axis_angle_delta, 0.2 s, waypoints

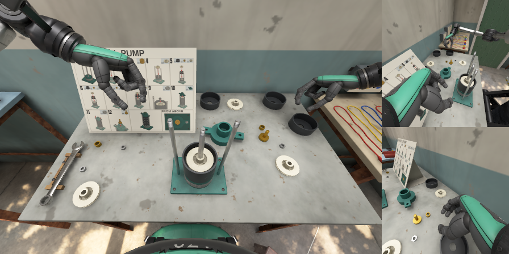R 509 -395 125, -28 47 -84, 85 52 1, 26, tips 15 26 124, 24 67 125, 7 67 126, -10 40 66, -22 40 59. L 386 135 249, -50 -34 -80, -57 83 0, 16, tips 15 -25 124, 16 -69 126, 6 -43 74, -10 -40 66, -22 -40 59. Base. Head 0 45. Camera 125 0 473, 63 0 -78, 0 -100 0

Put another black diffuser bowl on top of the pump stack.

right position: 2.2 -2.0 -3.7; rotation: -0.53 0.01 -0.85 1.0; gripper: 2.6; thumb: 0.0 0.0 0.0; index: 0.0 0.0 0.1; middle: 0.0 0.0 0.0; ring: 0.0 0.0 0.0; little: 0.0 0.0 0.0
left position: 0.3 5.0 2.8; rotation: 0.14 -0.11 0.98 7.7; thumb: 0.0 0.0 0.0; index: 0.0 0.0 0.0; middle: 0.0 0.0 0.0; ring: 0.0 0.0 0.0; little: 0.0 0.0 0.0
base: 0.0 0.0 0.0
head: -0.1 -0.1
